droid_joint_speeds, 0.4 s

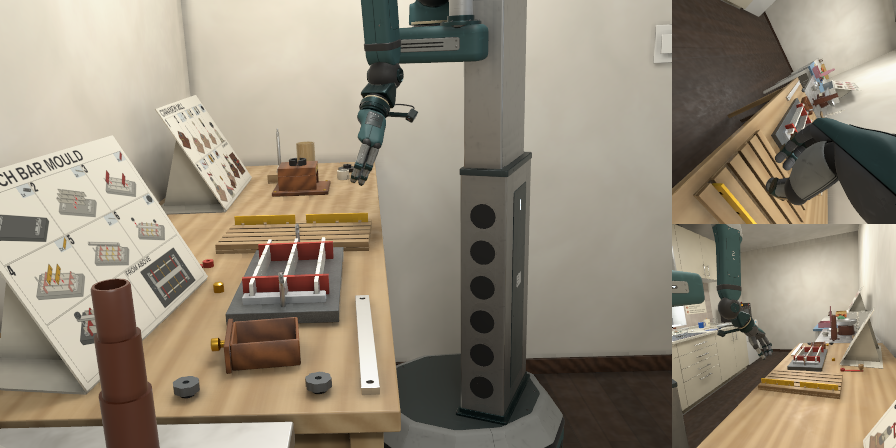R joints -88 57 129 -48 -32, 81 429 127, 33 14 -94, -39 92 0, 23, tips 15 28 124, 21 65 125, 4 65 125. Torso joints 869. Base. Camera -537 1721 412, 45 -85 -26, -89 -45 -5

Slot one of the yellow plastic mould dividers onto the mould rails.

[0.00, 0.00, 0.00, 0.00, 0.00, 0.76, 0.000, 0.000, 0.000, 0.000, 0.000, 0.000, 0.000, 0.000, 0.000, 0.000, 0.168, 0.000, -0.020]
